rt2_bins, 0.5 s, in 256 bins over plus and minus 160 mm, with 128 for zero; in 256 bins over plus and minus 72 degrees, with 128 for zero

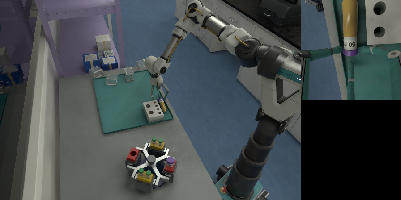R 123 -653 25, -17 10 -98, 48 -86 -17, 37, tips 0 -27 200, 21 13 199, -20 12 199. Base. Camera 955 177 1054, -50 -56 -66, -75 66 1

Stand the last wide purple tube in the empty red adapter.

0 134 139 176 118 112 129 207 128 128 128 128 128 128 128 128 128 128 128 128
